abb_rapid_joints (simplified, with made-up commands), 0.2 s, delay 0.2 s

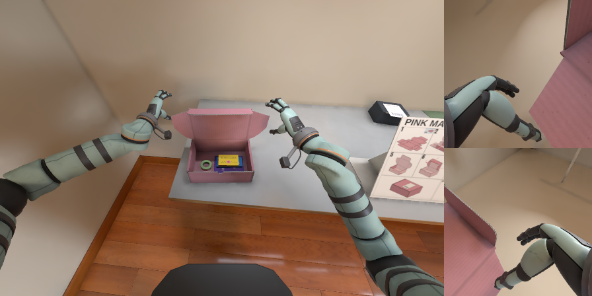R joints 23 32 -11 125 26 -43 36, 549 -156 258, 75 34 -57, 54 19 82, 75, tips 13 -5 104, 17 83 105, 4 83 106. L joints 55 58 -55 97 -15 -43 119, 674 205 215, 77 -23 -60, -61 -1 -79, 75, tips 13 5 105, 18 -83 106, 3 -84 105. Torso joints 237. Base. Head 0 41. Camera 146 0 579, 66 0 -76, 0 -100 0
T_ROB_R: MoveAbsJ [22.8,31.7,-10.6,124.9,26.0,-42.9,35.8], v10, fine, tool0;
T_ROB_R: g_MoveTo 75.1;
T_ROB_R: Set_thumb [13.0,-4.6,104.4];
T_ROB_R: Set_index [17.4,83.1,105.2];
T_ROB_R: Set_middle [3.7,83.1,105.5];
T_ROB_L: MoveAbsJ [54.8,57.7,-55.1,96.6,-15.1,-42.8,119.0], v10, fine, tool0;
T_ROB_L: g_MoveTo 75.5;
T_ROB_L: Set_thumb [12.7,4.5,104.6];
T_ROB_L: Set_index [17.5,-83.5,105.6];
T_ROB_L: Set_middle [3.1,-83.5,105.4];
Set_torso [236.8];
Set_base [0.0,0.0,0.0];
Set_head [0.0,41.3];

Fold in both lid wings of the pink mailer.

T_ROB_R: MoveAbsJ [30.2,30.5,-8.5,107.0,25.2,-36.6,34.8], v400, fine, tool0;
T_ROB_R: g_MoveTo 75.4;
T_ROB_R: Set_thumb [13.0,-5.3,105.1];
T_ROB_R: Set_index [17.3,83.1,105.1];
T_ROB_R: Set_middle [3.4,82.7,105.4];
T_ROB_L: MoveAbsJ [54.8,57.7,-55.1,96.7,-15.1,-42.9,119.0], v10, fine, tool0;
T_ROB_L: g_MoveTo 75.1;
T_ROB_L: Set_thumb [12.7,4.9,104.6];
T_ROB_L: Set_index [17.4,-83.5,105.6];
T_ROB_L: Set_middle [3.2,-83.7,105.4];
Set_base [0.0,0.1,0.0];
